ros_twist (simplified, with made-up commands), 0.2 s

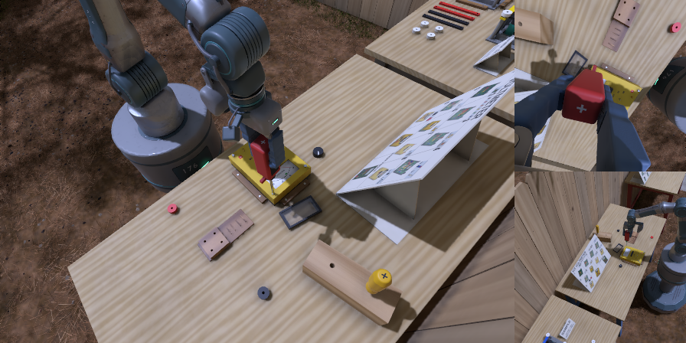R 471 95 221, 2 0 -100, -98 -18 -2, 41. Base. Camera 791 -85 697, -49 25 -84, 62 78 -13

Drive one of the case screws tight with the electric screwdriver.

twist: {linear: {x: 0.000, y: 0.000, z: 0.000}, angular: {x: 0.00, y: 0.00, z: 0.00}}
gripper: {position: 0.027}
cmd_vel: {linear: {x: 0.000, y: 0.000}, angular: {z: 0.00}}
